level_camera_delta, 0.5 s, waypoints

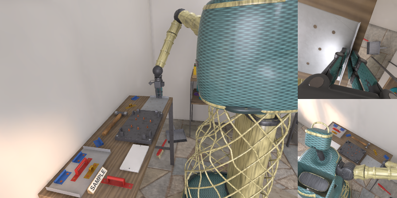R 44 644 1464, 1 100 0, 31 0 95, 15. Base. Camera 664, -3 41 91, 100 8 0

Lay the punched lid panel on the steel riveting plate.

R500500500500500500485 B500500500
